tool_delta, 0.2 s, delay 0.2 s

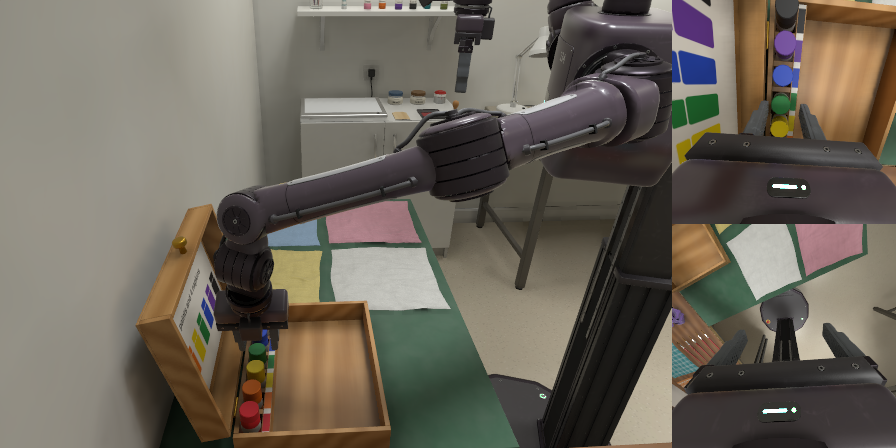R 253 214 955, 0 100 0, 25 0 97, 110. L -131 580 597, -1 97 26, 100 0 5, 44. Base. Camera 681, 0 50 87, 100 -1 0

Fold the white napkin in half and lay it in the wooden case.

R500500500 L537551477500485501515 B500500500
